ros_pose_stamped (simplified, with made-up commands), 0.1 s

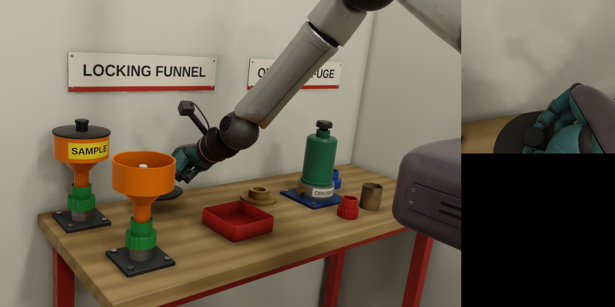R 732 110 62, 28 56 -78, 90 -44 0, 7, tips 16 31 124, 15 62 125, 6 45 63, -10 43 56, -22 41 51. Base. Camera -126 599 408, 76 -60 -26, -60 -80 9
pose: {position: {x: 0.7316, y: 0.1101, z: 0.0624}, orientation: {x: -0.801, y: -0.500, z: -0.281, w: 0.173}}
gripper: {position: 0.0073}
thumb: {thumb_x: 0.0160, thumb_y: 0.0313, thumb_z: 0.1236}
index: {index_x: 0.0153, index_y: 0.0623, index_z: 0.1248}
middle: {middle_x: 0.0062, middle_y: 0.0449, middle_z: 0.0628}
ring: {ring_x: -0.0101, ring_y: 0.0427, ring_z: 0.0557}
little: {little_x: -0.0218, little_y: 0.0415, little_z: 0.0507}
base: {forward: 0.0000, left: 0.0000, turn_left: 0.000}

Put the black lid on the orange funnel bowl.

pose: {position: {x: 0.7181, y: 0.1202, z: 0.1260}, orientation: {x: -0.804, y: -0.494, z: -0.285, w: 0.169}}
gripper: {position: 0.0000}
thumb: {thumb_x: 0.0176, thumb_y: 0.0451, thumb_z: 0.1194}
index: {index_x: 0.0170, index_y: 0.0486, index_z: 0.1202}
middle: {middle_x: 0.0062, middle_y: 0.0450, middle_z: 0.0629}
ring: {ring_x: -0.0102, ring_y: 0.0427, ring_z: 0.0556}
little: {little_x: -0.0215, little_y: 0.0415, little_z: 0.0506}
base: {forward: -0.0002, left: -0.0001, turn_left: 0.000}
